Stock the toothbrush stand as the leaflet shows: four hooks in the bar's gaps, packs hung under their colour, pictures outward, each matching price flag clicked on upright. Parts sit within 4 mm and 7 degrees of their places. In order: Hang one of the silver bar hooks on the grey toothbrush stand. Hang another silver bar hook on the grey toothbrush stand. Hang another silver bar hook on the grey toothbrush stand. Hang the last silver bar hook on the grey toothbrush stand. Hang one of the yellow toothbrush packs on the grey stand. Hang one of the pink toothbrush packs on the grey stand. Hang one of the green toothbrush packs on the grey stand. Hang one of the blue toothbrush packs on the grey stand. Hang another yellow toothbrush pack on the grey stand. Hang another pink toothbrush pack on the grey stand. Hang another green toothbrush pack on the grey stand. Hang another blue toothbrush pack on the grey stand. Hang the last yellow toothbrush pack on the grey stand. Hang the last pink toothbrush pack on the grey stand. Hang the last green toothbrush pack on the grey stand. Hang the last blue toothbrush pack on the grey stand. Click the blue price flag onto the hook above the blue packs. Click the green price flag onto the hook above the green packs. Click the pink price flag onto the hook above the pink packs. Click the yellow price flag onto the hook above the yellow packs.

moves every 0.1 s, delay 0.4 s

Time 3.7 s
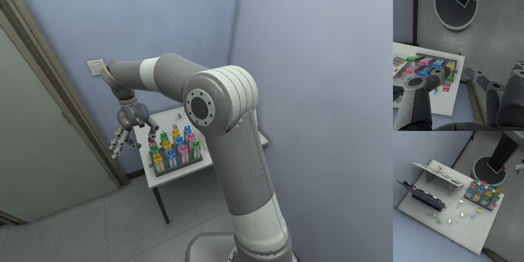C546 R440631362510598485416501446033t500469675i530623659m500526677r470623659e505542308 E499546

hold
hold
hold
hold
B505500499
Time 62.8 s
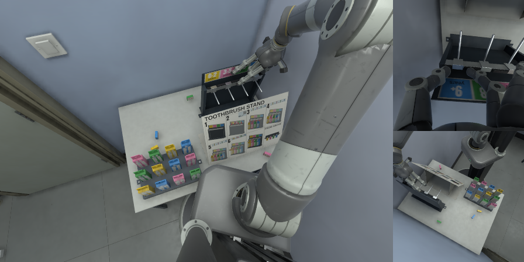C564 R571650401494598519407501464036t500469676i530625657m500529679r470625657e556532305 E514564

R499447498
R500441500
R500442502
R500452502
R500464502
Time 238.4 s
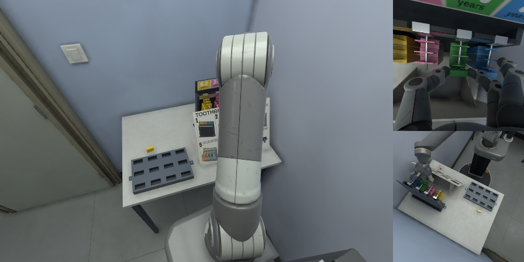C549 R551646434501595530593488534036t500469675i530594676m500529677r470597676e520539328 E477549

Rt500500499m500499500
Rt500498500m500501500
Rt500498500m500502500
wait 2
R500500500m500500499
hold
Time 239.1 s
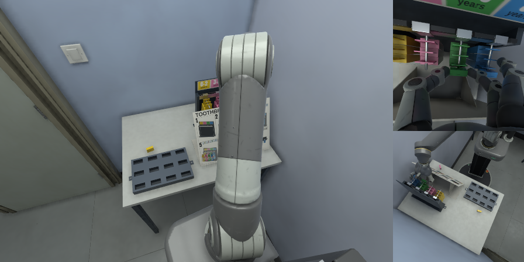C549 R551646434501595530593488533039t500468675i530594676m500530678r470597676e520539328 E477549

hold
R500491499t500497500m500502500
R501482497
R502476495500501500500t500498500
R503474491499502500500t500498500i500514493m500502501r500513492
R507468482498505500500i500517491m500502501r500520488
R511465471497508500500i500517490r500520487
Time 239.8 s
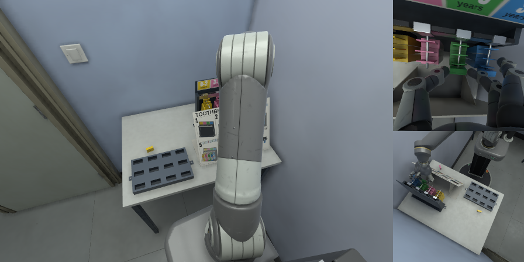C549 R551644433501595530593488534042t500466676i530594676m500531677r470597676e520539327 E477549

R515472463496510501500i500516489r500515489
R516485460495510501500i500514490
R516503461495511499500i500511492r500504497
R516519461496513498500i500506495
R515534461496515498500r500505496
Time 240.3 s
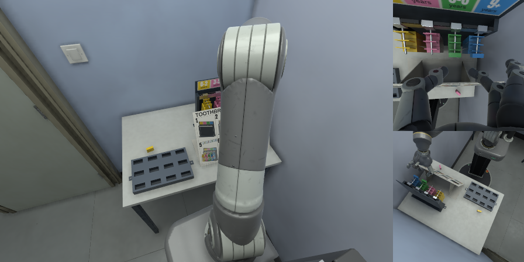C549 R555627423504596528596489525047t500464676i530611667m500534678r470617664e519532318 E477549

R516544462496516498500r500505496
R516549464496517499500i500502498r500505495
R516551465496517500500i500503497
R516551466496517500500
R516551467496516500500
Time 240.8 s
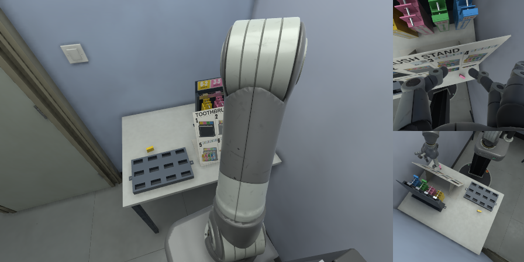C549 R564636401511598519599488501047t500464676i530623659m500534678r470620661e519527307 E477549

R516550470496514500500m500501500
R517548473496512500500
R516541480497508500500
R513531488498504500500
R508519493
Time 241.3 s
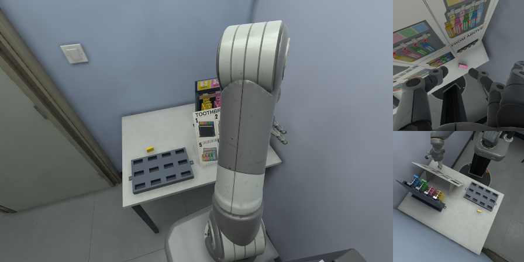C549 R573664382515599507595488471047t500464676i530622659m500534678r470625657e519531315 E477549

R503510497500500501500
hold
R500500500
hold
R500500500
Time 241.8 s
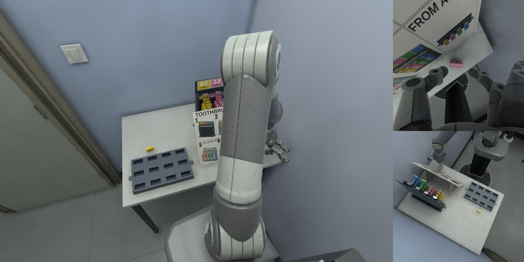C549 R580682374515599501591487461048t500464676i530622659m500534678r470625657e523539327 E477549

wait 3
R499509499500501500500
R499518499
R500522499500501499500
R500519499
R499517499
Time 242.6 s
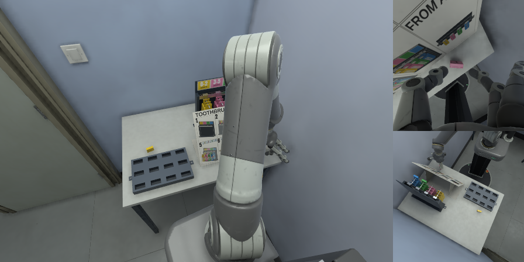C549 R580683374514599501591487461048t500464676i530622659m500534678r470625657e524539328 E477549

R500514500
R500508500
hold
hold
R500501500
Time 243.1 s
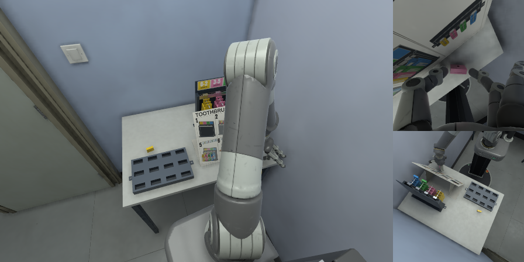C549 R580693374515599501591486460048t500464676i530622659m500534678r470625657e526544335 E477549

hold
R500500500
hold
hold
Rt500504500i500503498m500497500
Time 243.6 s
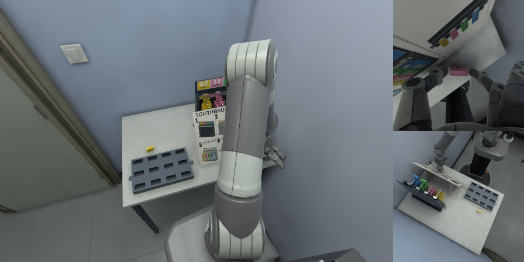C549 R580695374515599501591487460048t500464676i530622659m500534678r470625657e526545336 E477549

Rt500511500m500489500
Rt500502500i500501499m500497500r500499501
Rt500502500i500501499m500499500r500500501
Rt500501499m500497499
Rt500505499i500495504m500492498r500495504
Rt500506499i500493506m500490498r500493506
Rt500506499i500493506m500492498r500493506
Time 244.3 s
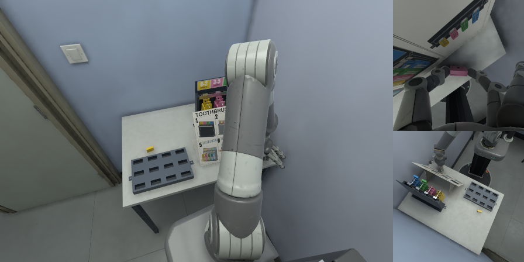C549 R580695374515599501591487460040t500468676i530624657m500531678r470624657e526545336 E477549

Ri500492506r500492506
Rt500506498i500492506m500492498r500492506
Ri500492506r500492506
R500498500i500492505r500492505
R500491500t500506499i500492505r500492505
R499482501i500493504r500492505
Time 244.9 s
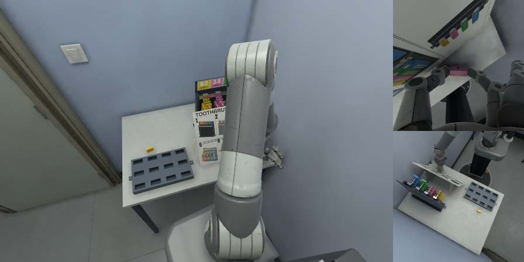C549 R580695374515599501591487460036t500469676i530617664m500528678r470617663e526545336 E477549

R495471505500498500500i500493504r500492505e493484481
R491463509500494500500e491481476
R485455517501490500500i500495502
R480451523501488500500
R477449525501486499500i500497501
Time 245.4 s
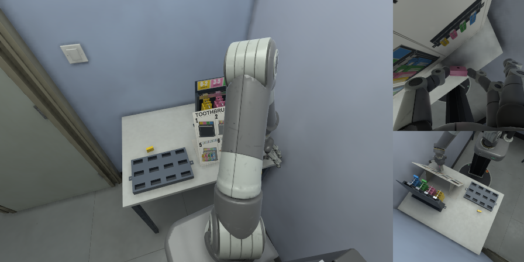C549 R579691374515599501591487460036t500469676i530605672m500528678r470605671e525543333 E477549

R476449526500485499500i500496502
R475450527500484500500
R475450529501484500500
R475450529501484500500
R474451529500484501500
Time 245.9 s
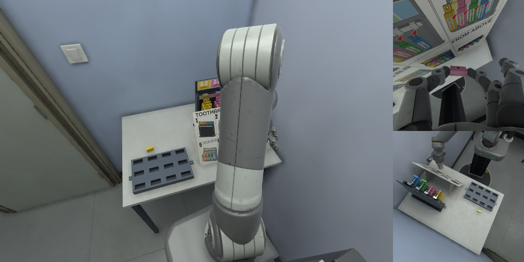C549 R571666383515599507597487478036t500469676i530598675m500528678r470599675e519532317 E477549

R474453530500484501500
R474457531501484500500
R475467531501485500500
R475481530501487501500
R477499530501488501500
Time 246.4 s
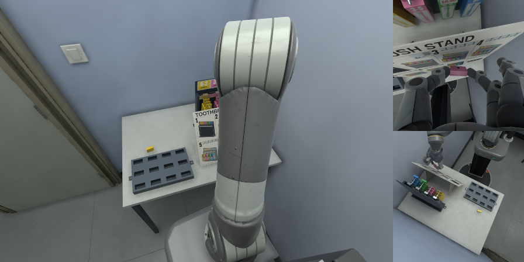C549 R557638399513598512599486507036t500469676i530594677m500528678r470599675e517527307 E477549

R478515528501489501500
R479530523501492500500
R481541518501495500500
R486541510501501501500
R492535504502506501500
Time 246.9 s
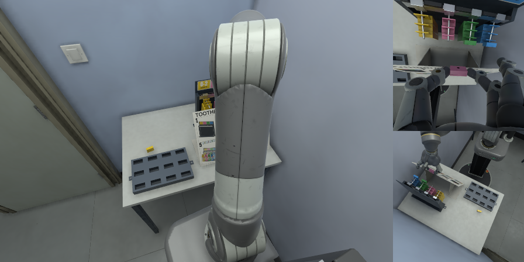C549 R543624416508598517593486534036t500469676i530594677m500528678r470599675e515529311 E477549

R497522500502507500500
R499512500502505500500
R499505500
hold
R500500500
